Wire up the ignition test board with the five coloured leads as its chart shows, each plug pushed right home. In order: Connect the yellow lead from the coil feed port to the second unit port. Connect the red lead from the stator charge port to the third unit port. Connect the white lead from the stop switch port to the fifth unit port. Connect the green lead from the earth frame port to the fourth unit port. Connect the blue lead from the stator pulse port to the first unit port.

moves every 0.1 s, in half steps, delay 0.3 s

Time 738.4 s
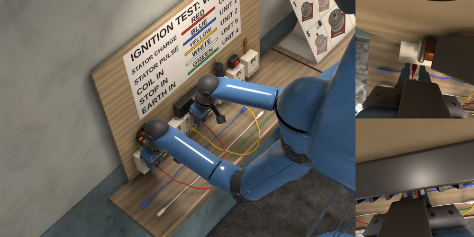C548 R474863563480596519568500573018e562809531 L433862520480596518568500573019e509816462

R501494498 L503494499
R505482494 L507482494
R513470491500502500500 L510470489500498500500
R522458491499506502500 L513460482500494500500
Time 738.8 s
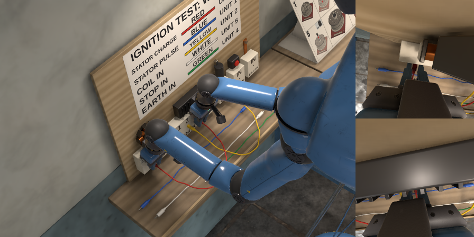C548 R474863563480596518568500573018e563809531 L433862520480596518568500573018e509817462

R530460497499512502500 L514462476500488500500
R539474505497522501500 L511474472500478500500
R545486513496528503500 L505486471500472500500
R547498518496532503500 L501496470500468500500
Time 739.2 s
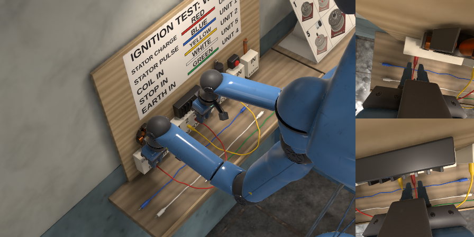C548 R477856562479596519570501571018e565810530 L436855517479596518565500576018e510817461

R550502521496536503500 L501502470500464500500
R550502521496536505500 L502502468500464500500
R550502520496534505500 L500502467500464500500
R550502520494536504500 L500500467500464500500
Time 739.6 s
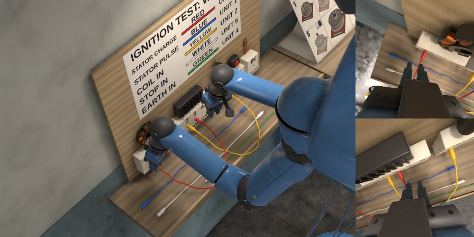C548 R487853565482596521584504554018e571814530 L437853511475596513547500588018e513819458

R550500521495536502500 L502502468498464499500
R548500521496534503500 L502502468498464499500
R550502521496536505500 L502502468500464500500
R550502520496536505500 L502502468500464500500
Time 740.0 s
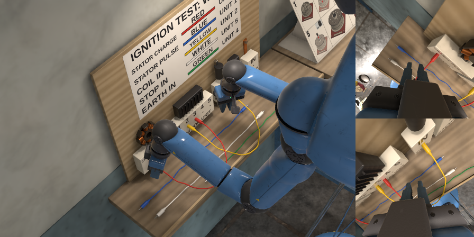C548 R499853569484596521596509528018e579818530 L437853503473596506520500598018e515820456

R550502520496534503500 L504502469500464500500
R550502520496534503500 L502500468500464500500
R548500521496536505500 L502502468500466500500
R548502521494536504500 L502502468500466500500
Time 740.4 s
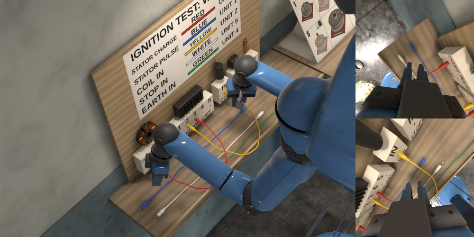C548 R510854574487597522599513501018e586821529 L437854496473596498492500600018e516821454

R546502520495534502500 L504504469500464500500
R545502517496534503500 L502510472498464499500
R536500517496536503500 L500522476498464499500
R526502515496536503500 L500534482499464502500
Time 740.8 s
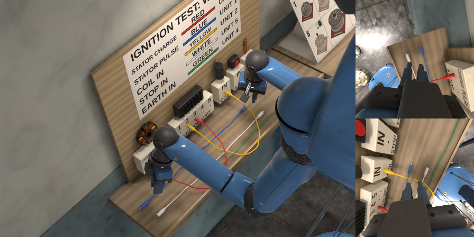C548 R521854578490597521595515473018e592822529 L438854489474596491465499594018e517821453

R518502513496534505500 L499544488500466500500
R515502511496532505500 L497548492500468500500
R511500510496526503500 L498540495500474500500
R506500505497518501500 L499528497500482500500
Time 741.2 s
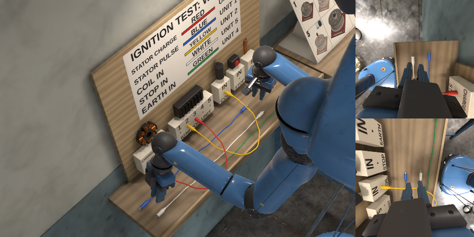C548 R528855582493598521584517448018e595823529 L438860484478596483441500580018e517822452

R503500504500510500500 L499516497500490500500
R502500501500504500500 L501506498500496500500
hold
hold
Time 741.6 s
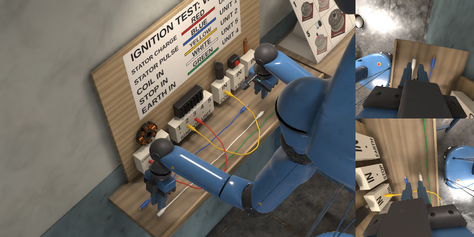C548 R530855584495598519573517434018e595823530 L437868483481596480427500569018e516821453

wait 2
R497516496501500494500 L502504501
R497536492502500487500 L502512501
R494552488501500483500 L502518501500502500500
R493564486501500480500 L501520503
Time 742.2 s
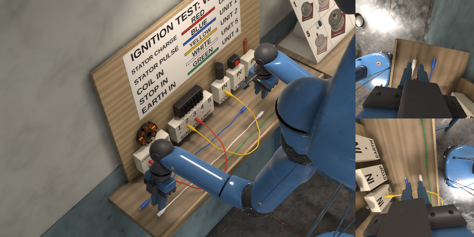C548 R530855584495598519572517433018e595823530 L437869483482596480427500568018e516821453

R493566483501498479500 L503522504502502501500
R493562486501498480500 L504524502
R495550491502500487500 L503524499
R498536495501500494500 L500522500
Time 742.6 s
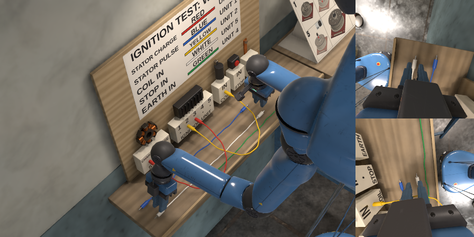C548 R529866581507598520574508433018e592822530 L438872483481596480427500569018e516821453

R501526498 L500518500
R500516500 L500514500
R500506500
hold
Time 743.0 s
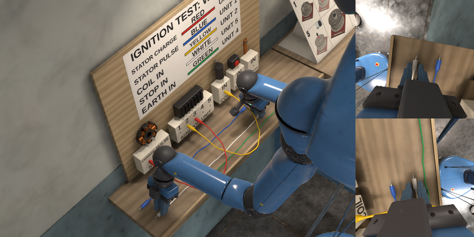C548 R528878579518596521575500434018e588821530 L438878484481596480428500569018e517821453

R501500498500500500482 L500500500500500500482
hold
hold
R500500500
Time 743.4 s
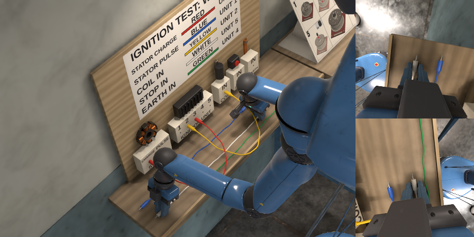C548 R528880579518596520575500434018e588821530 L438880484481596481428500569018e517821453

hold
hold
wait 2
R494470495502496501500 L506470505500506500500
R489440490503492504500 L510440511500510500500
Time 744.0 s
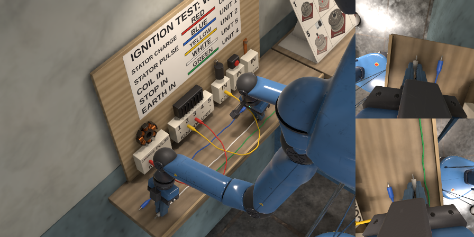C548 R528880579518596520575500434011e588821530 L438880484481596480428500569011e517821453

R488430488505490504500 L514430513500510500500
R490436489504490502500 L512434512500508500500
R493460492 L507460508
L501488503498502499500
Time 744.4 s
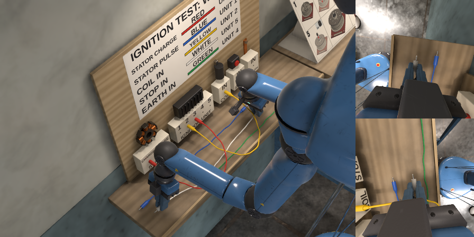C548 R526871578516596523577503437011e588821530 L439871485480596482431499572011e518822452

R500500500500500500500
R500500500
hold
hold
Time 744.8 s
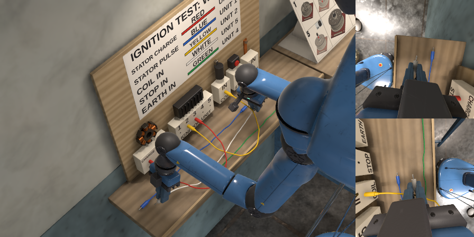C548 R525864576514596525579504439011e588821529 L441864487479596482434500575011e518822453

R506494496502498501500 L509494495502502501500
R513488491503494504500 L518488491502504501500
R526478477506486505500 L533480482501508503500
R540468466510480507500 L551470471502514505500
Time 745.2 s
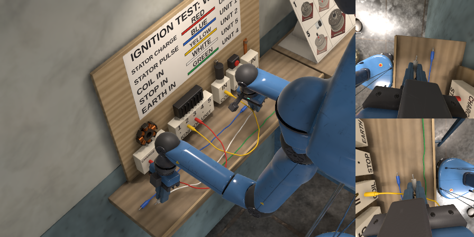C548 R525864576514596525580504440011e588821529 L441864487479596482434500575011e518822453

R550460460512474508500 L566460467504520506500
R556456456512470508500 L575458469505522504500
R552462465510470507500 L578464486503526504500
R539472479505472503500 L574472513502528505500
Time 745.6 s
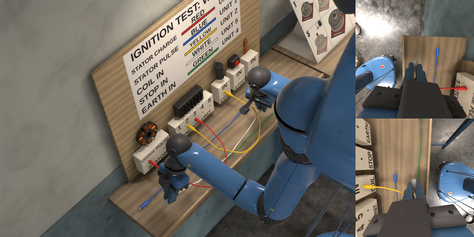C548 R531859571506595532586511450011e597824524 L449859482475596486440496580011e526824448

R526484497503474499500 L568484543501530503500
R515496511500474496500 L565494568497532501500
R509500518497476492500 L565500582497534501500
R511500519497476492500 L568500585498534499500
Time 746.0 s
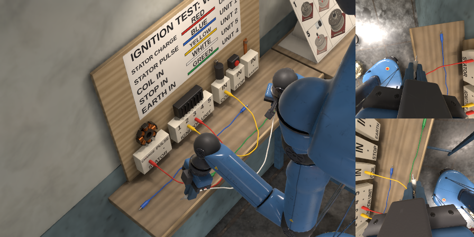C548 R542851564494592538594517472011e614826517 L467851481469595494458492590011e540826438

R511498519497474492500 L569500584498534499500
R511498519497476492500 L569500584500534500500
R511498519498476495500 L570498586500534500500
R511498519498474495500 L569498588499536502500
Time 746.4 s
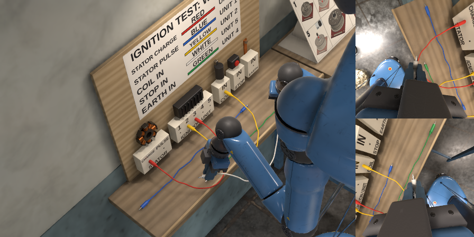C548 R544851568492594534599512491011e616826516 L481851499467594500483494598011e542826437

R511500519497474492500 L569500588497536501500
R511500519497476492500 L569500588498534499500
R506500520497476492500 L561500586498534499500
R499500526498474495500 L550502586498534499500
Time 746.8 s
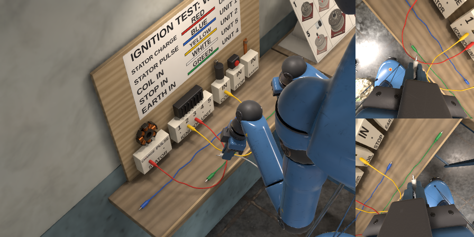C548 R547850572490595531599507510011e616826516 L497850517466594507509495599011e540826442

R484502534500470496500 L528504586498532499500
R468506544500468496500 L504506584499530497500
R453508553499466497500 L481508582497528496500
R442510557500466500500 L465510583497528496500
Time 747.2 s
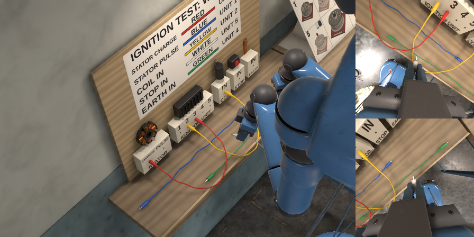C548 R547851577489596527595502530011e613826517 L509851536469594513534498594011e539825453

R439510559500466500500 L459512582497526496500
R441510558501464498500 L457512577497526496500
R446514554500468500500 L459514571497524496500
R451520548500476500500 L464520562498518499500
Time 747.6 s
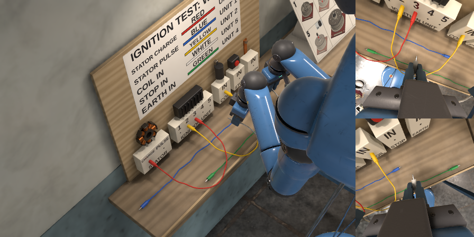C548 R536853589484596523584501554011e604825526 L504853554475595517554499584011e535821467

R460526538502484501500 L468526549500512500500
R468528529502490501500 L472528535501506498500
R478524518 L479524521500504500500
R489518510 L486518511
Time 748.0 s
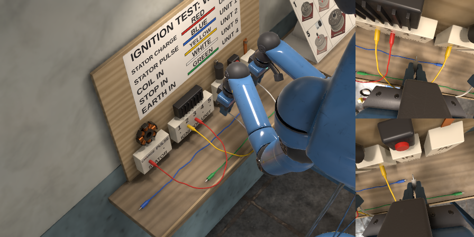C548 R524857601481596519570500571011e593821536 L496857569479596518566500575011e529814481

R493510506 L493510506
hold
L500500500
hold
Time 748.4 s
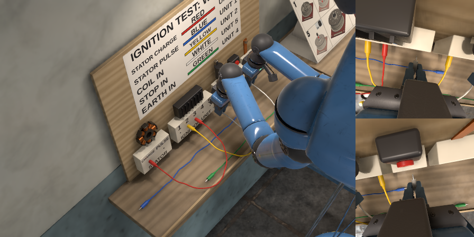C548 R520862605480596519568500573011e590820540 L491863574480596519568500573011e527811486

hold
hold
R498500504 L496500505
R494500508 L490500511
R487500514 L486498515501498498500
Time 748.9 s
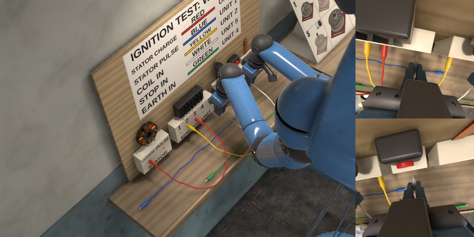C548 R520863605480596519568500573011e589819540 L491863574480596519568500573011e526810486

R481500517 L481500517
R477500520 L477498520500500500500
R476500522 L477500520
R476500522 L475500524
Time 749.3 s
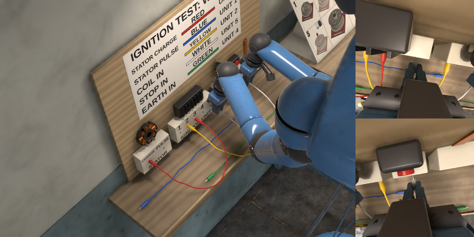C548 R518863607480596519568500573011e588818542 L489863576480596519567499574011e525808489

R475500526 L475500526
L478500523
R479500521
hold
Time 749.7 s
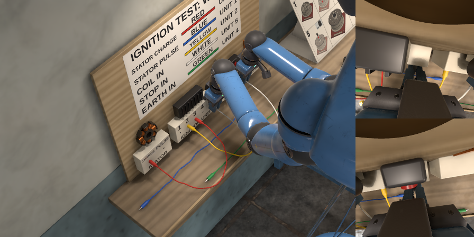C548 R516863609481597517568500573011e584816546 L487863578481597517568500574011e522804493

hold
R491500509 L491500509
R503500499 L503500499
R504500497 L504500497
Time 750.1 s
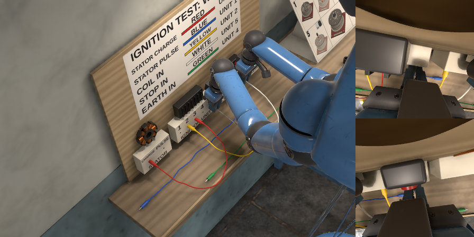C548 R516863609482597517568500573011e583815546 L487863578482597516568500574011e522803494

R504500497
hold
hold
L501500498
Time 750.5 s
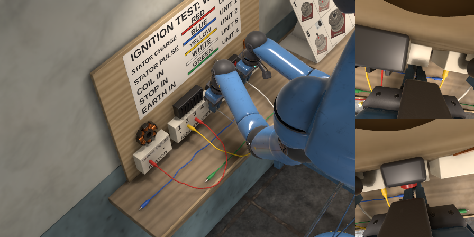C548 R516863609480596518568500573011e585817544 L487863578481596518568500574011e523806491

hold
L506500496
L507500494
hold
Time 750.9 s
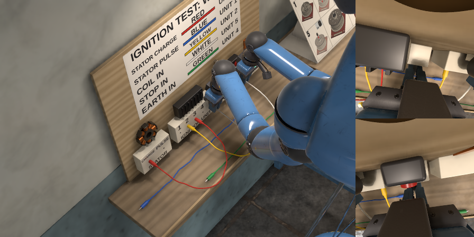C548 R516863609480596519568500573011e585817544 L487863578480596519568500574011e523806491

hold
R504500497500500500515 L507500494498500499514
R504500497500500500507 L507500494498500499507
hold
hold
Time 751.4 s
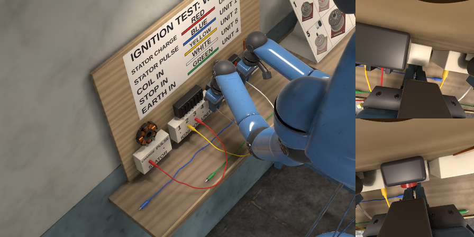C548 R516863609480596519568500573011e586817544 L487863578480596519568500574011e524807491

hold
hold
R500496500 L500496500
R504486497 L504486497
